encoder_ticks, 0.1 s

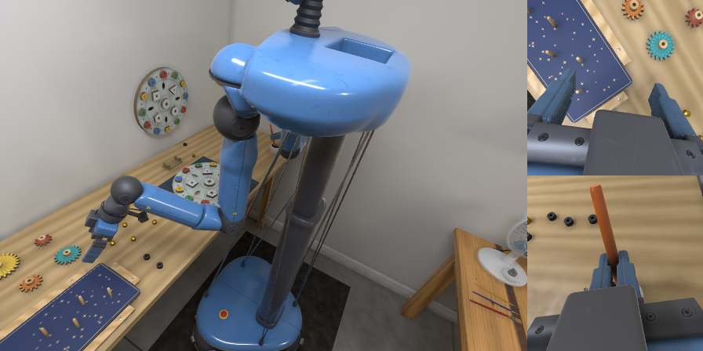R joints 87 9 83 58 -97 -92, 286 -596 95, 84 14 -52, 16 -99 0, 11. L joints 44 -7 133 -1 -94 1, 356 487 187, 36 38 -85, 72 -70 0, 94. Torso joints 774. Base. Camera -219 734 880, 29 -74 -61, -87 -46 15
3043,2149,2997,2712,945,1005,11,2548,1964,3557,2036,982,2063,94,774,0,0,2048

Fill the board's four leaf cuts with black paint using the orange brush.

3043,2148,3024,2715,931,1027,0,2548,1964,3557,2036,982,2063,94,774,0,0,2048
